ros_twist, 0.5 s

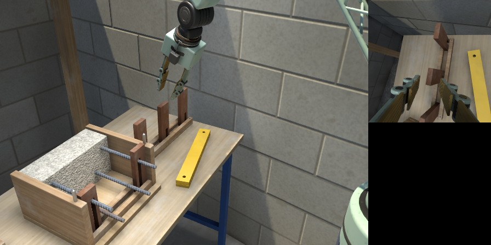R 863 -141 260, 43 -7 -90, -89 -19 -41, 50. Camera 44 744 814, 56 -66 -50, -77 -64 -1

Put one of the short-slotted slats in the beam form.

twist: {linear: {x: 0.044, y: -0.009, z: -0.032}, angular: {x: 0.05, y: 0.27, z: 0.00}}
gripper: {position: 0.050}
